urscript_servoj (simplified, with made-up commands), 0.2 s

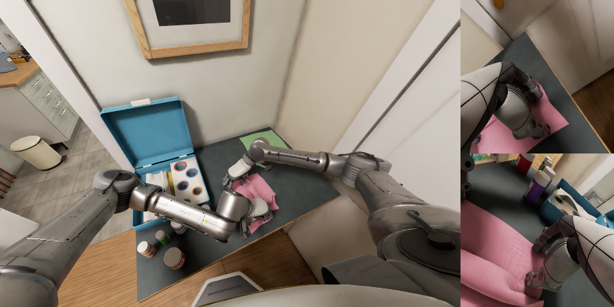R joints 43 49 -59 108 89 -60 -49, 524 -129 16, 0 1 -100, -22 98 1, 42, tips 14 22 133, 25 78 135, 7 83 135, -11 77 131. L joints 62 17 -101 116 21 -52 54, 349 -176 16, 1 -1 -100, -21 98 -1, 49, tips 13 -14 134, 25 -80 136, 6 -79 135, -11 -72 131. Torso joints 811. Base. Head -12 46. Camera 133 -18 661, 68 -14 -72, -20 -98 0
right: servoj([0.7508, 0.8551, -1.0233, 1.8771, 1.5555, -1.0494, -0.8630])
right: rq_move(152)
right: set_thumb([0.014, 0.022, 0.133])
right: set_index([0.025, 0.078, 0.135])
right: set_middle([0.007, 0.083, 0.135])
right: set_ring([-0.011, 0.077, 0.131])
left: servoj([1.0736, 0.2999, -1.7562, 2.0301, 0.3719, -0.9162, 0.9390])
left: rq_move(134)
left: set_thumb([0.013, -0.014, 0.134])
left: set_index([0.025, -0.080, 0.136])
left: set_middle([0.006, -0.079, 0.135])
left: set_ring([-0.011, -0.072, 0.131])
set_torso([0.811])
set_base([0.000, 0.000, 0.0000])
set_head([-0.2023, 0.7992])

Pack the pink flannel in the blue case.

right: servoj([0.7490, 0.8524, -1.0259, 1.8711, 1.5549, -1.0495, -0.8681])
right: rq_move(255)
right: set_thumb([0.018, 0.062, 0.120])
right: set_index([0.023, 0.053, 0.128])
right: set_middle([0.007, 0.070, 0.132])
right: set_ring([-0.011, 0.075, 0.132])
left: servoj([1.0649, 0.3017, -1.7602, 2.0233, 0.3651, -0.9092, 0.9370])
left: rq_move(182)
left: set_thumb([0.014, -0.032, 0.131])
left: set_index([0.024, -0.070, 0.133])
left: set_middle([0.006, -0.073, 0.134])
left: set_ring([-0.011, -0.073, 0.131])
set_base([0.000, 0.000, -0.0001])
